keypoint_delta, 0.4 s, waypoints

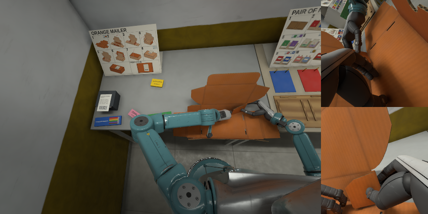R 331 790 286, -92 39 7, 5 -4 100, 5, tips 19 45 119, 15 67 125, 3 63 124. L 209 811 257, -2 97 26, -98 4 -21, 42, tips 12 -19 123, 20 -74 125, 4 -79 125. Base. Camera 1648, -14 91 38, 99 15 0

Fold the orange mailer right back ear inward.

R503500501498501465502500534t495471505i504505501m501507502 L497512501493501495506501499t503504501i501496500m500500500 B500500500
